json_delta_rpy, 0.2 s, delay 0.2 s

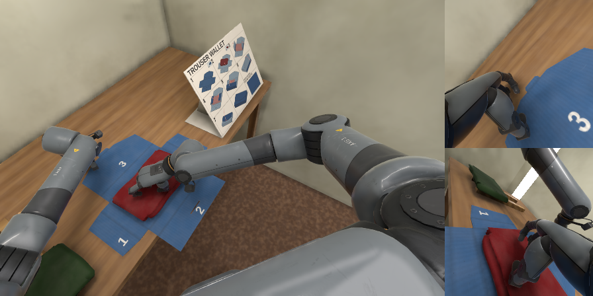R 480 103 31, 5 29 -96, 14 95 29, 27, tips 17 17 107, 27 78 109, 6 44 75, -13 40 66. L 679 290 14, -17 -8 -98, -89 -42 18, 29, tips 17 -15 108, 27 -77 109, 6 -43 75, -13 -41 67. Base. Camera 117 -25 689, 55 -20 -81, -34 -94 0

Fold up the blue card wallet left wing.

{"right": {"grip": 0.32}, "left": {"position": {"x": 0.4, "y": 0.7, "z": -2.0}}}
